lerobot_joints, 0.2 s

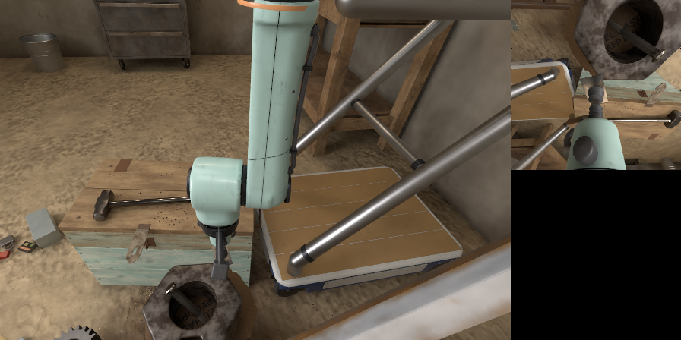R joints -61 99 1 79 -17 2 -21, 544 325 493, 0 0 -100, 99 15 0, 0. Camera 557 619 975, -18 -73 -66, -98 19 5
{"j1.pos": -60.9, "j2.pos": 98.9, "j3.pos": 0.7, "j4.pos": 79.0, "j5.pos": -16.8, "j6.pos": 2.4, "j7.pos": -21.2, "grip.pos": 0}

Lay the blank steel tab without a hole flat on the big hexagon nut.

{"j1.pos": -60.5, "j2.pos": 101.1, "j3.pos": 2.3, "j4.pos": 73.4, "j5.pos": -22.5, "j6.pos": 5.9, "j7.pos": -25.2, "grip.pos": 0}
